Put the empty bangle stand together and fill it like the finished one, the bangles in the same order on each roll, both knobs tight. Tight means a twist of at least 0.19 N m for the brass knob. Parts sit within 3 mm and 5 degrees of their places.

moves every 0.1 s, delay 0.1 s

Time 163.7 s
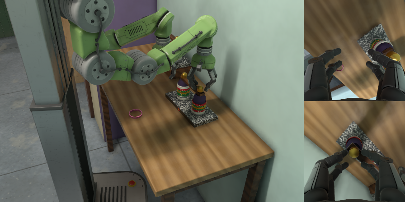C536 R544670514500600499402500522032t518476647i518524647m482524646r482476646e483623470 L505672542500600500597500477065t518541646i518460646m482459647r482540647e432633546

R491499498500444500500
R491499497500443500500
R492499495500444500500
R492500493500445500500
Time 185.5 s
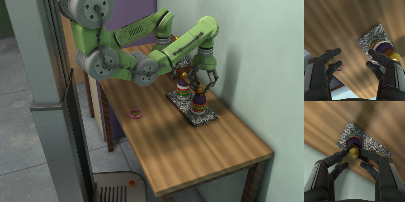C536 R545671513500600500408500540031t518476646i518523647m482523646r482477646e484625470 L505672542500600500597500477065t518541646i518460646m482459647r482540647e432634546

R490499499500444500500
R491499498500444500500
R492500496500444500500
R493500494500444500500
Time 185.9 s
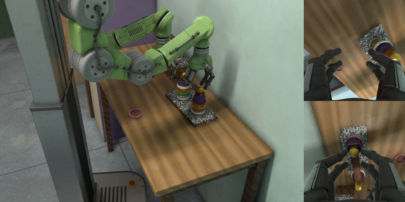C536 R541670513500600500410500457032t518476646i518524647m482524646r482476646e480622468 L505672542500600500597500477065t518541646i518460646m482459647r482540647e432634546

R494499492500444500500
R495499491500444500500
R497500491500444500500
R499500491500444500500
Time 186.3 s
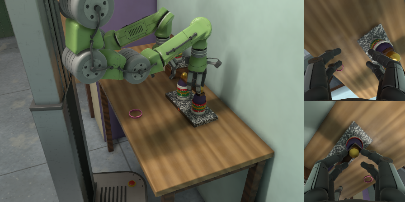C536 R539670510500600500473500404032t518476646i518524647m482524646r482476646e477620465 L505672542500600500597500477065t518541646i518460646m482459647r482540647e432634546

R500499491500448500500
R500499494500467500500
hold
hold
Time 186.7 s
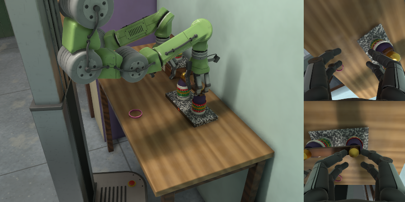C536 R539670507500600500542500409032t518476646i518524647m482524646r482476646e476617463 L505672542500600500597500477065t518541646i518460646m482459647r482540647e432634546

hold
R499499501t500505500i500494500m500495500r500505500
Rt500510500i500489500m500489500r500511500
R499499500500501500500t500511500i500489500m500489500r500511500
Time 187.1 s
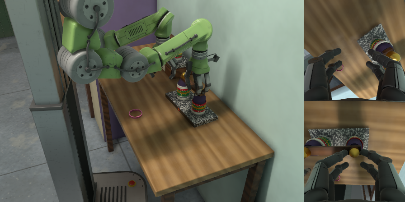C536 R539670507500600500543500410026t518478646i518521647m482522646r482478646e476617464 L505672542500600500597500477065t518541646i518460646m482459647r482540647e432634546

Rt500502499i500494498m500495498r500505498
R499500500500501500500t500513493i500476488m500482490r500518490
R499500500500502500500t500525485i500461475m500468479r500532479
R499499500500503500500t501530482i500456470m500466476r500534476
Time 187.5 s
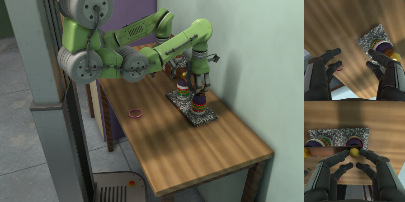C536 R539671507500600500542500409019t518482646i518517646m482506641r482493641e476617464 L505672542500600500597500477065t518541646i518460646m482459647r482540647e432634546

R498498501500504500500m500473482r500527482
R498498502500509500500t500532482i500455470m500471481r500529481
R499498502501513499500
R499498502501515499500t500531483
